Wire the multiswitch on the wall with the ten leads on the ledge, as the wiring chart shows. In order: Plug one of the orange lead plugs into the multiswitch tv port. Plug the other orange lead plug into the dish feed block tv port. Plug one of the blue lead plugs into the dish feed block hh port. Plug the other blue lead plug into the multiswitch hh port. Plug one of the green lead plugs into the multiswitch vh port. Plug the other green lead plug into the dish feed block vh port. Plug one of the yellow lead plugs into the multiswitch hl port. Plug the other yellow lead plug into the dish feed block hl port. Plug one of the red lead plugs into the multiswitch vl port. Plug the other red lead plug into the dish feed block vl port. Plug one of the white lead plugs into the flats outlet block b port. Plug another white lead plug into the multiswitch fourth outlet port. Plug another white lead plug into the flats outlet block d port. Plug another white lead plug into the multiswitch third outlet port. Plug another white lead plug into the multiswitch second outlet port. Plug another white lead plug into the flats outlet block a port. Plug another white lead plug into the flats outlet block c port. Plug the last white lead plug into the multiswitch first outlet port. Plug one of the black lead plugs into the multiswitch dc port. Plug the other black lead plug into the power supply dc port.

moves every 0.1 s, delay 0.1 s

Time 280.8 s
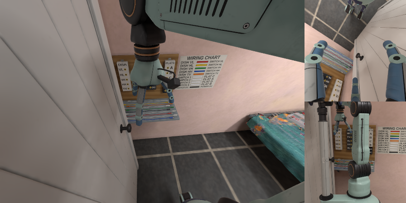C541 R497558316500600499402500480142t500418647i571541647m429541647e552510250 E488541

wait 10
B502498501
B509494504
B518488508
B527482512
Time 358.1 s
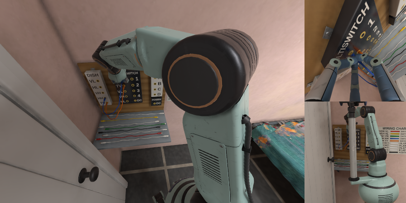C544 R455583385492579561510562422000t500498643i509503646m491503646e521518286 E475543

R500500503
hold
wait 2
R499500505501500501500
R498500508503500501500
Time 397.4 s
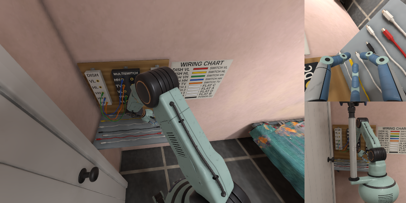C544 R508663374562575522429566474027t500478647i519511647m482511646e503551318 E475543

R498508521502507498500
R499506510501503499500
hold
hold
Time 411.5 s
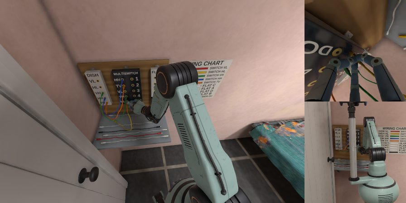C544 R458633387421514560442517420002t500494644i510503646m490503646e519543320 E475543

hold
Ri502503501
Rm500501500
hold
Rt500500501i499500500m501499500
hold
R500500499t500498500i501500500m499500500
R501500497t500497500i501501500
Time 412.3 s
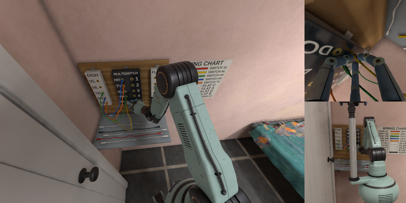C544 R458633387421514560442517420012t500487647i512507647m488507647e519543320 E475543

R503499495t500496500i503502500m497502500
R506499494
R508499495t500495500i505503500m495503500
R508498496
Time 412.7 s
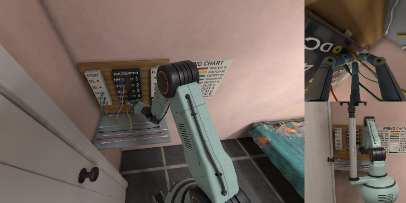C544 R460632385421513560442517420019t500483647i515509647m485509647e520541320 E475543

R511496492501498498500
R519492484503496496500
R525488475505494493500
R525488466506491490500
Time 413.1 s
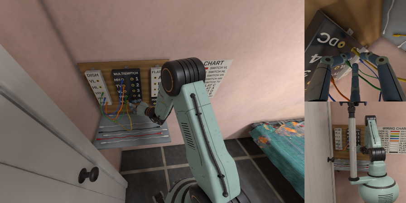C544 R467630380420515558446522419026t500479647i518511647m482510647e526536316 E475543

R518491460507488489500
R508495458508487489500
R500500457508487488500
R492507458508487488500
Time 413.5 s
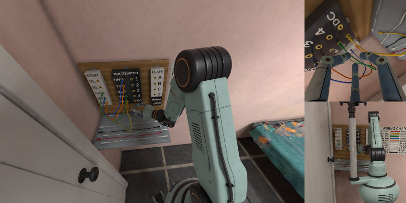C544 R472627362414523546465539415026t500479647i518511647m482511647e531527308 E475543

R485512460508487488500
R480517464508487488500
R476521466509488488500
R472525468509489488500
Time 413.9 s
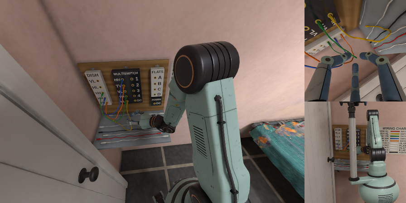C544 R465633345412534534489554416026t500479647i518511647m482511647e526527305 E475543

R468528470510489487500
R465529472511490487500
R464528476511492488500
R463528480511493488500
